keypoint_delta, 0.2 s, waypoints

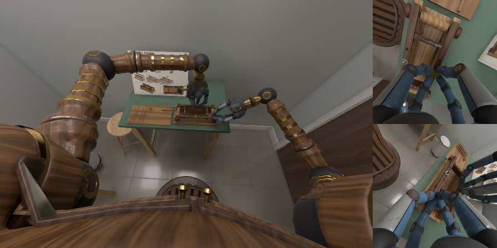R 180 631 449, -76 64 4, 5 0 100, 7, tips 0 -14 178, 11 -1 178, 2 13 179, -7 1 173. L 64 625 540, 0 100 0, -89 0 46, 18, tips 0 19 178, 19 0 178, 0 -19 179, -19 0 178. Base. Camera 724, 0 85 52, 100 0 0

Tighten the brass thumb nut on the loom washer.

R499502500501501507500501492t500503499i496500498m500496498r494500504 L499500500520500498485500500t500485491i479501488m501523487r521500487 B500500500
